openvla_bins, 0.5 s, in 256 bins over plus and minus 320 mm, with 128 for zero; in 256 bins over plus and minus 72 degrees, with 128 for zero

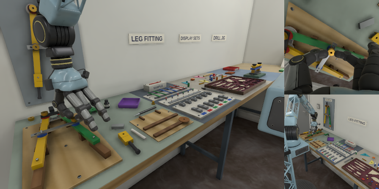R -234 83 509, 6 95 31, 90 8 -42, 16, tips 0 -21 157, 30 114 165, 0 18 159, -30 114 165. Camera 297, -4 -95 -33

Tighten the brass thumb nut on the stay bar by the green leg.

128 128 128 127 111 122 31 128 127 128 128 128 128 128 130 129 128 128 128
